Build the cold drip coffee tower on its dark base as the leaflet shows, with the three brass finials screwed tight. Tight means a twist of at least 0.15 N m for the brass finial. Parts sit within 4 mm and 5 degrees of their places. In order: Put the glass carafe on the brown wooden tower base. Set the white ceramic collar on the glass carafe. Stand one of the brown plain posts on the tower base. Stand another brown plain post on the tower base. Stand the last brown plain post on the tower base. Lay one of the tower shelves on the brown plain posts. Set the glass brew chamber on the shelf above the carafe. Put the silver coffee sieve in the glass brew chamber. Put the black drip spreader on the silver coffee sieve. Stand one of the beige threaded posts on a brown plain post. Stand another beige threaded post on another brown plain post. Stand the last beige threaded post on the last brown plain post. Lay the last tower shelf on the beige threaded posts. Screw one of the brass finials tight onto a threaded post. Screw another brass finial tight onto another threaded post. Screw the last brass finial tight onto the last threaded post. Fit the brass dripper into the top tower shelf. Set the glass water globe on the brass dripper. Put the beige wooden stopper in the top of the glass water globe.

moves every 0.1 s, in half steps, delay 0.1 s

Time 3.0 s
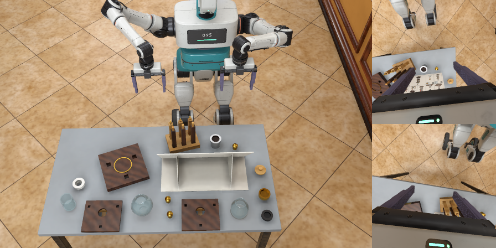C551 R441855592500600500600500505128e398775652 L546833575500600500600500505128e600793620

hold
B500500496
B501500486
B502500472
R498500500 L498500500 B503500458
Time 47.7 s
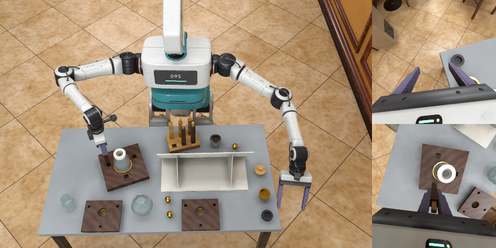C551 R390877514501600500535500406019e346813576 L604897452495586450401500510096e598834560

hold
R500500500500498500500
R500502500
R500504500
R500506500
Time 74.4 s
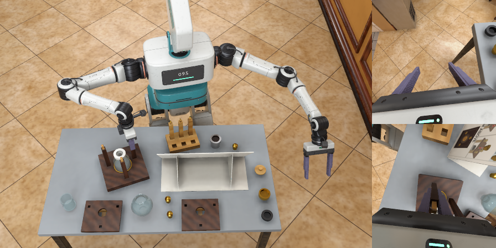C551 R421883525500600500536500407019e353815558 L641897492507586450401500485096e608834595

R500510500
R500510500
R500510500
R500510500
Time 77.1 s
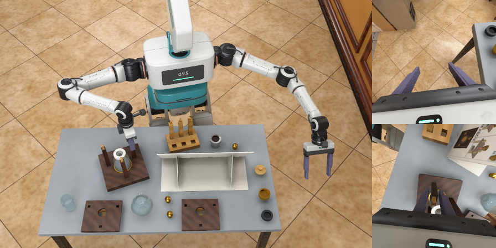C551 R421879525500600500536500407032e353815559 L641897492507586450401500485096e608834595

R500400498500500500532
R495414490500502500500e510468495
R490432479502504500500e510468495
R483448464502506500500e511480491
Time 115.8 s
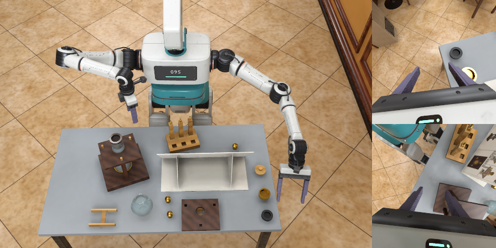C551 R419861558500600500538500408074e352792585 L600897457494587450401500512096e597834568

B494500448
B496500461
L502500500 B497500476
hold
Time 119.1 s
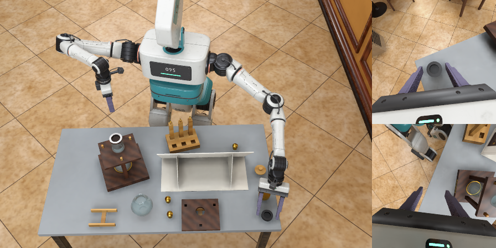C551 R392861574500600500527500404074e339805625 L579908447488586451403500523075e588838554

L500500500500500500460
L502500500500500500460
L500500500500500500460
hold
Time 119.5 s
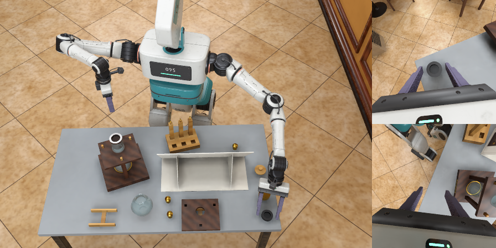C551 R392861574500600500527500404074e339805625 L579908447488586451403500523063e588838554

L500500500500500500460
L500500500500500500490
L500500500500500500490
L500500500500500500490
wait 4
L500478500
L498454500500502500500
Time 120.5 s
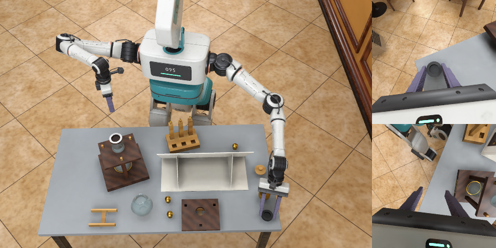C551 R392861574500600500527500404074e339805625 L579908447488586451403500523050e589837555

L494432503500506500500
L490416505500508500500
L483406507500510500500
L475404508502510500500
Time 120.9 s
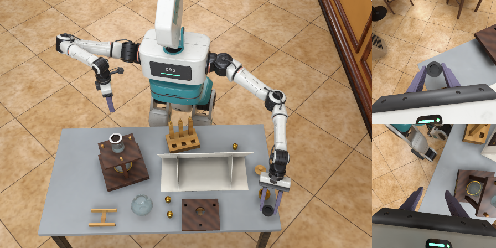C551 R392861574500600500527500404074e339805625 L578894448487586451404500527050e590833556

L471410511502510500500
L465418513500510500500
L456420516500510500500
L446420519500510500500
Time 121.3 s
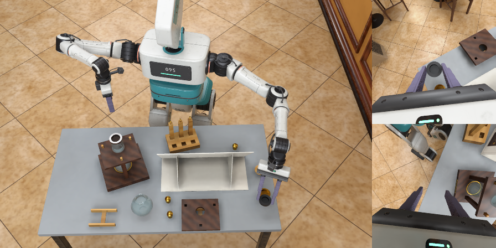C551 R392861574500600500527500404074e339805625 L570871451483586453406500535050e591826556

L440428521500510500500
L438436523502510500500e493474493
L434440524502510500500
L425444528500510500500
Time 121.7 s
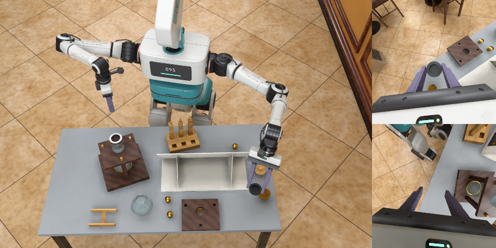C551 R392861573500600500527500404074e339805625 L556855455479586454409501542050e590820555

L417450531500510500500
L411452532502512502500
L407456534502512502500
L406462536500512500500
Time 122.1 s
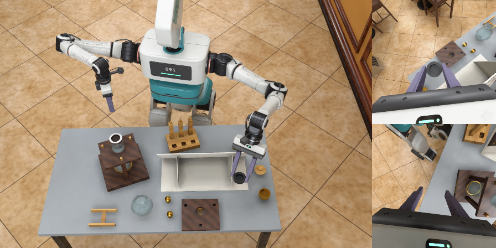C551 R392861574500600500527500404074e339805625 L540845461476586456412500548050e588818552

L405466536500512500500
L402470538502512500500
L400474537500512500500e468480477
L398478537500510502500e464478477
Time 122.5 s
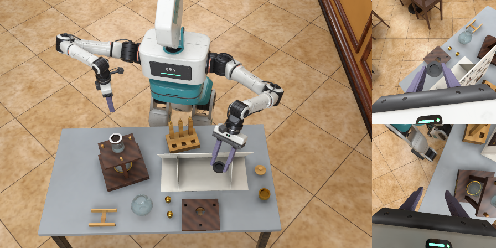C551 R392861574500600500527500404074e339805625 L516837471472587459418501557050e580813546

Re502494502 L398484537502510502500
L398486537500512500500
L398486539500512500500
L398490539500512502500
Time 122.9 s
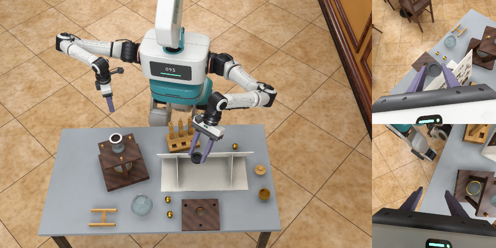C551 R392861573500600500527500404074e339804625 L493833479469587461423501563050e569809540

L398492537500512502500
L398490537500512500500
L398490539500512500500
L398492539500512502500
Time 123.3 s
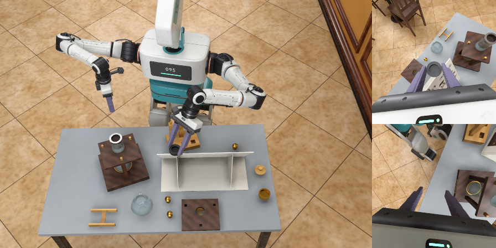C551 R392861574500600500527500404074e339804625 L470831488465587464429500570050e555805534

L398496537500510502500
L398496537500510500500
L398498539500512500500
L398500539500512502500
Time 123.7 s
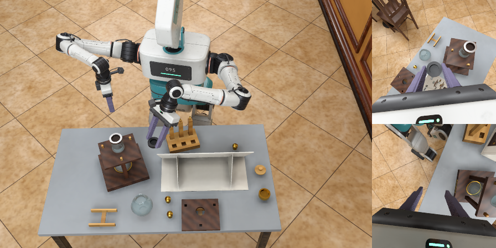C551 R392861574500600500527500404074e339804625 L447830496463587468435500576050e537802532

L398502539500512502500
L398504539498512502500
L400510537498510502500
L407514534500510502500
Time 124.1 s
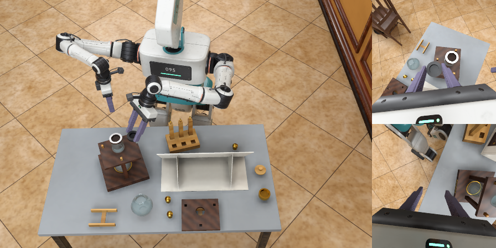C551 R392861574500600500527500404074e339804625 L427831504460587471441500581050e523800533

L423522529500510502500
L440530525500508500500
L463530515
L481526506500502502500
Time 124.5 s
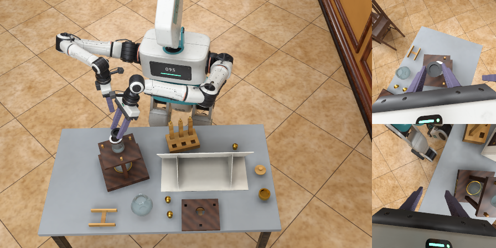C551 R392861574500600500527500404074e339804625 L408836511458587474447500585050e507802536

L494516501
L500506500
hold
hold
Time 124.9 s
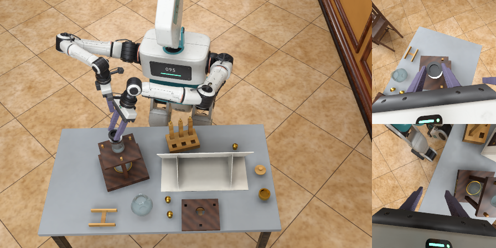C551 R392861574500600500527500404074e339804625 L407839512457586474448500585050e507803536

L500502500
L502504500
L502506502
L502504502
L500506502498500500500
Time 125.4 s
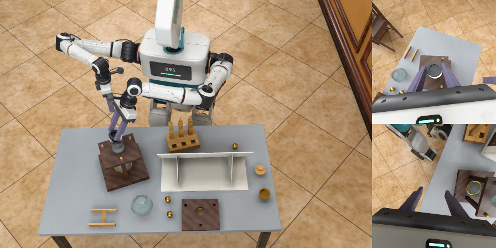C551 R392861574500600500527500404074e339804625 L407840512457586474448500585050e508804535

L500508500
L500510500
L500510500
L500510500
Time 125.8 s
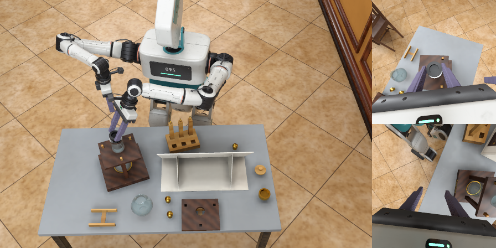C551 R392861574500600500527500404074e339804625 L407842512457586473448500585050e508805535

L500512500
L500512500
L500510500
L500508500
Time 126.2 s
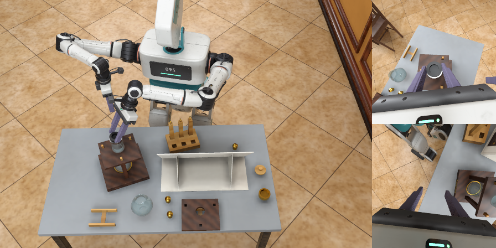C551 R392861574500600500527500404074e339804625 L407844512457586473448500585050e508806535

hold
hold
L500500500
hold
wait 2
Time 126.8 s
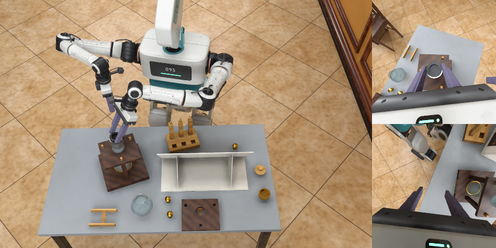C551 R392861574500600500527500404074e339805625 L407845512457586473448500585050e508806535

L500500500500500500517
hold
hold
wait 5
L500484500
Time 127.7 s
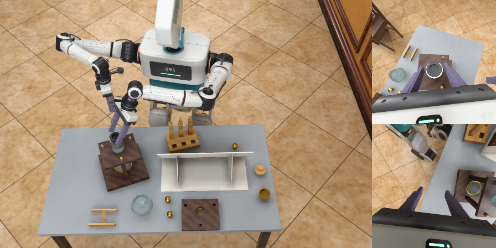C551 R392861574500600500527500404074e339804625 L407845512457586473448500585067e508806535

L502466498500498498500
L512454501502494498500
L524450502502488498500
L544456502502482496500
